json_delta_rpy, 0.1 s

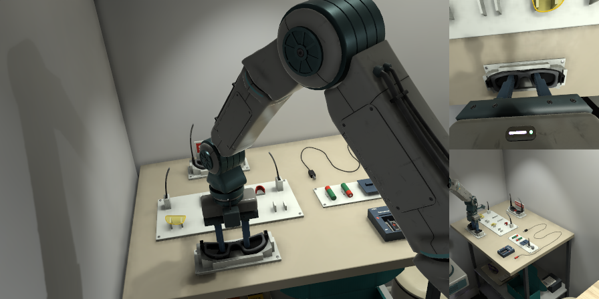R 468 271 36, 0 0 -100, 0 -100 0, 42. Camera -210 304 621, 88 -5 -46, -11 -99 -11

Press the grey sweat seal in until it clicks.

{"arm": {"position": {"x": -0.7, "y": -1.1, "z": 4.6}, "rotation": {"roll": 0.4, "pitch": 0.1, "yaw": -0.4}}}
